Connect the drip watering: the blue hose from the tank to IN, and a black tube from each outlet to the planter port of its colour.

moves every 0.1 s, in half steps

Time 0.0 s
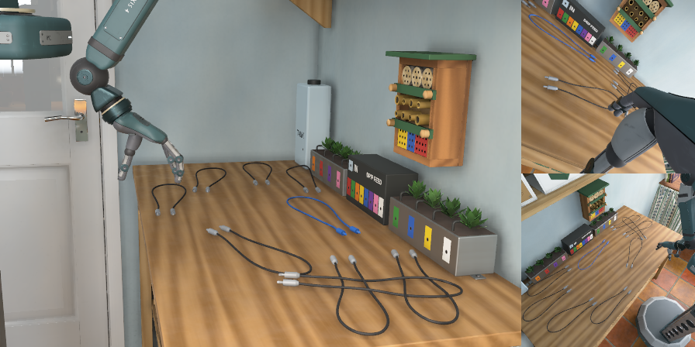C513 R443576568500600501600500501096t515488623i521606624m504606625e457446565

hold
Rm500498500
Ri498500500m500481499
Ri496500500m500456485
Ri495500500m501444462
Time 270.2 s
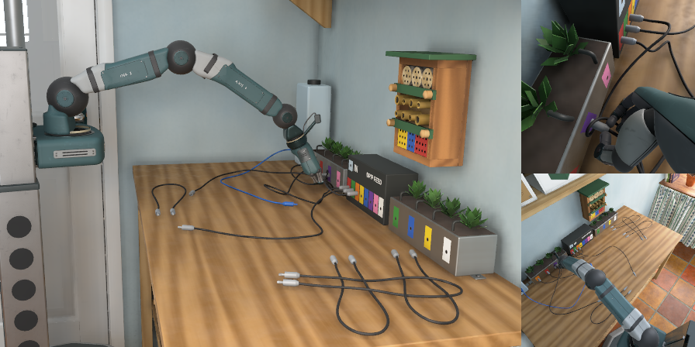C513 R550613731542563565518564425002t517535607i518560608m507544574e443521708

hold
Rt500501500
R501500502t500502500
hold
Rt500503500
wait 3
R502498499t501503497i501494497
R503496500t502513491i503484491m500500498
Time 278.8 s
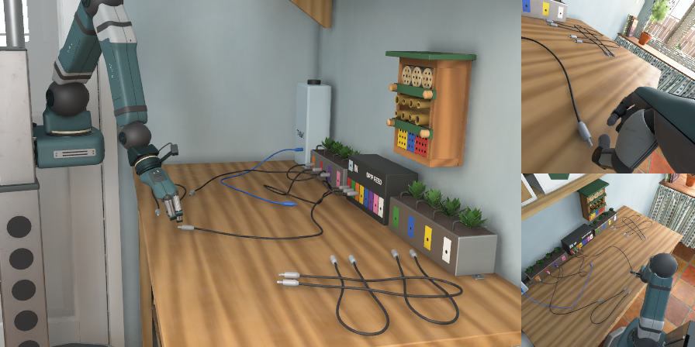C513 R451615612525596510540500408010t518530607i518564608m506544574e401484655

hold
R502502503501506494500
R505506504502510489500
R508508504502512486500
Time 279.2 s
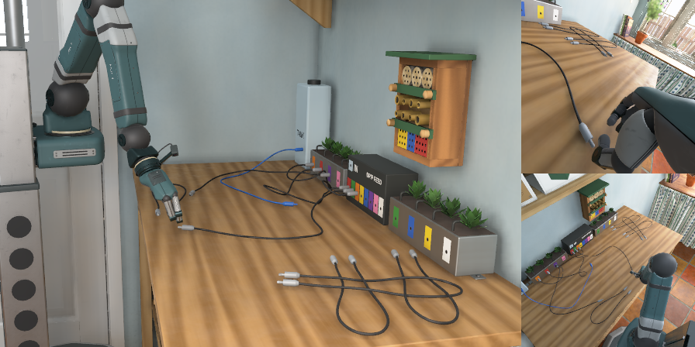C513 R452616612530595510535498406010t518530607i518564608m506544574e402485655

R511506505502512486500
R509506506504512485500
R507506507504512485500
R509508506504512485500
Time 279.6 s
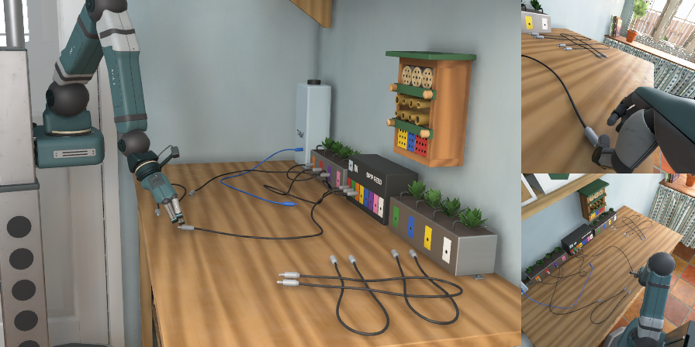C513 R454617613541591509527498404010t518530607i518564608m506544574e404487654

R509508506504512485500
R509508506504512485500
R509506506504512485500
R509506506504510485500
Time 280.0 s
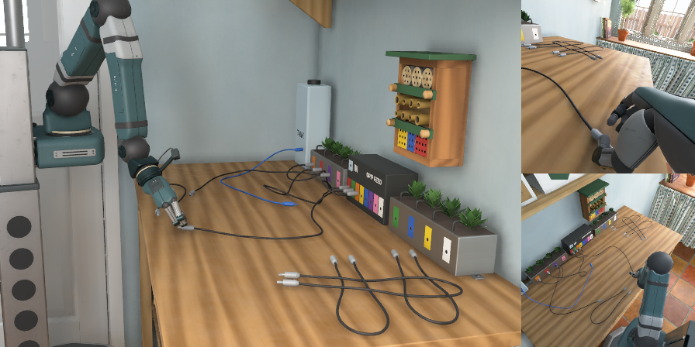C513 R456618614552585508519498402010t518530607i518564608m506544574e406490652

R509506506504510485500
R508508504504510485500
R508512504504510485500
R507520503503506488500
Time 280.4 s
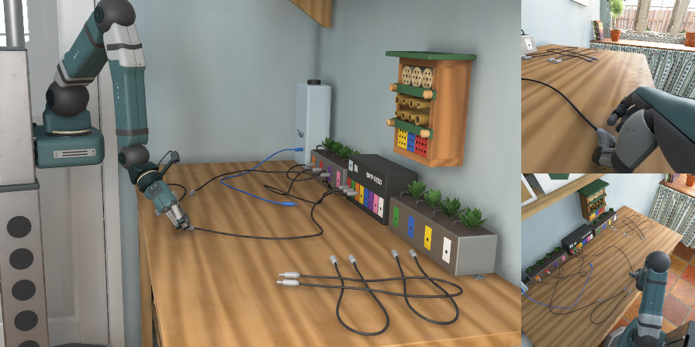C513 R458620615560580507512499401010t518530607i518564608m506544574e409493650

R504526502503504493500
R501518502
hold
hold
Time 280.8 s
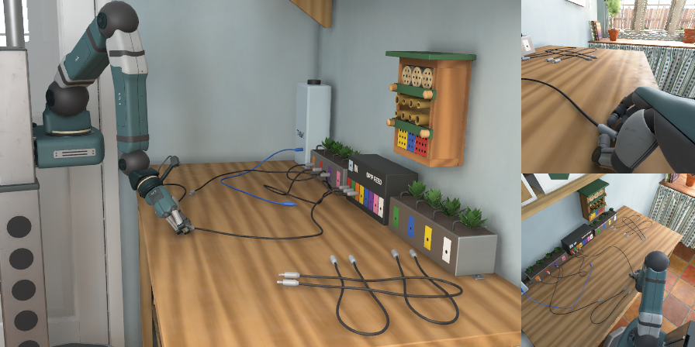C513 R459623615563578506510500401009t518530606i518564608m506544574e412497649

Rt500505500i501495500
hold
R500504500
R500504500t499498500i500495500
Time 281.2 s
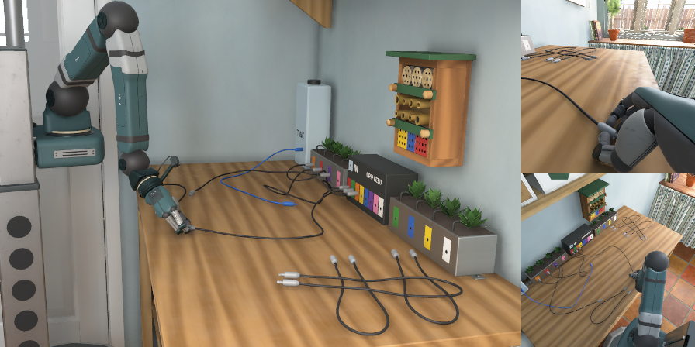C513 R459623615563578507510500401004t519533607i519560608m506544574e412497649

Ri499500500
Rt499501499i500497499m500500499
Rt500506497i501496497m500500497
Rt500508497i501493497
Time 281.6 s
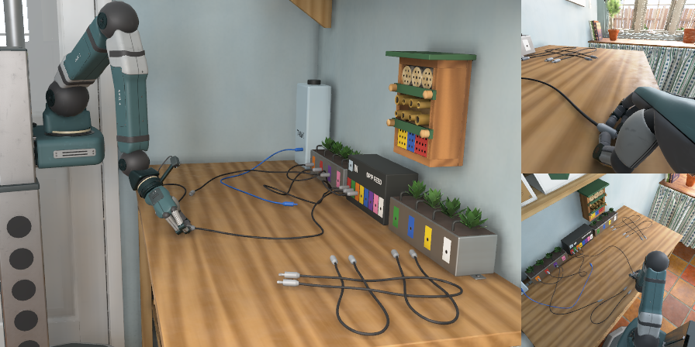C513 R459623615563578507510500401003t518533606i519558607m506544572e412497648

R499500498i501494497m500500497
R498484484501500504500t500507497i501492497m500500497
R497470465498500511500t500508497m500500497
R498470442493490525500t501505498i501495498m500500497
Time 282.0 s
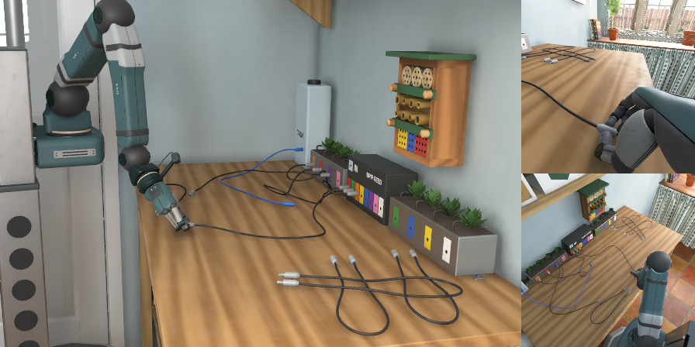C513 R459620612560580506510500401001t517535605i519557607m506544569e409494649

R495480425492480540500t501502500i501497499m500500497
R493490409491472549500m500500497
R492494400487466551500t501503499i501496498m500500497
R493496397485460548500t501505498i501495497m500500497
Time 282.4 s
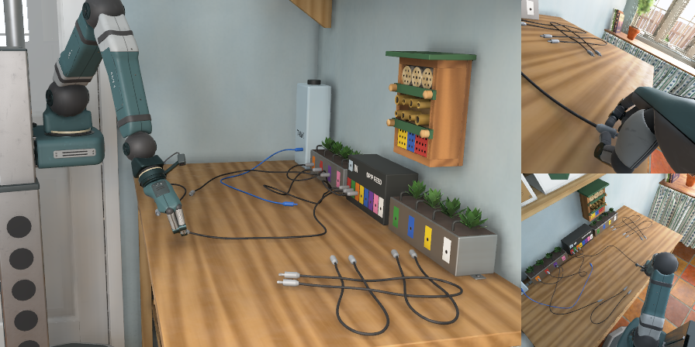C513 R456618592526596508533499406002t518534606i519557608m506544565e403491647

R499496395483456544500t501506497i501494496
R521498406480452537500i501493496m500501498
R548498419479450532500t501507497i501492496
R567498429477448529500
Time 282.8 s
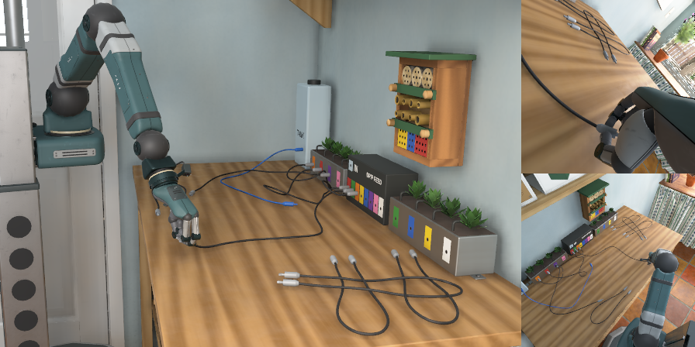C513 R462618573498600499563500423002t517535606i519557607m506545563e405498641

R577498435474446526500t501508497i501492496
R582500446470446524500
R586500458468446521500
R586498475466448517500
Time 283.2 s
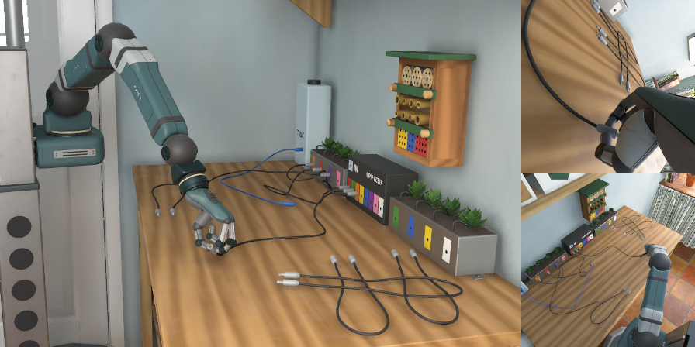C513 R479617561486596475588500453001t517535606i519557607m506545563e412510638

R586500490463448514500
R579502497464454511500
R568510498467462509500
R544524500476476505500
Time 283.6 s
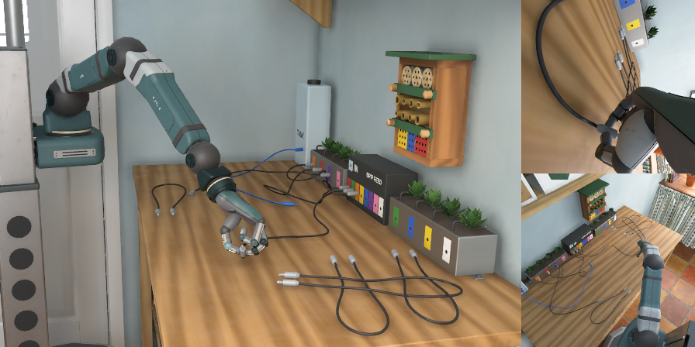C513 R493618559489587451598500479001t516535606i519556607m506545563e419518639

R520534500487488502500
R507524503
R501510502t503507497i501493496
Rt503506498i501494497
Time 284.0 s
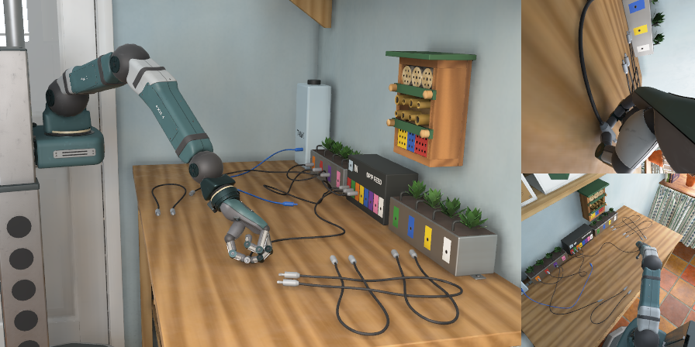C513 R495622559492584446599500485002t517535606i518557608m506545563e421522638

R500504500t503507497i501493496
Rt502505498i501494497
Rt500502499i500498499
Rt500499500i500501500
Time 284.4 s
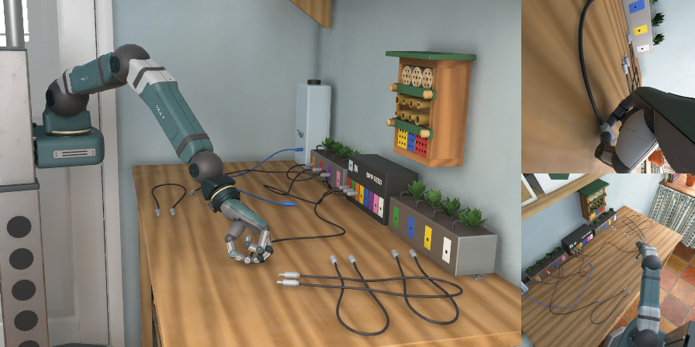C513 R496622559492584446599500485002t517534606i518557608m506545563e421523638

Rt500496501i500503500
Rt500494501i499505500
Rt499484500i498519499m500499505
Rt498484501i497525499m500500506
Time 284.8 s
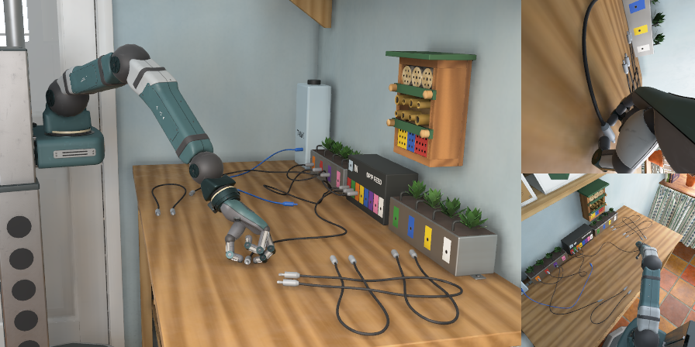C513 R495622559492584446599500485017t516524607i517568607m506544565e421523638

R499502498500500500500t498485501i497525498m500500506
Rt499491501i498517498m500500506
Rt501494500i500501500m500499505
R498498501i501493502m500499504
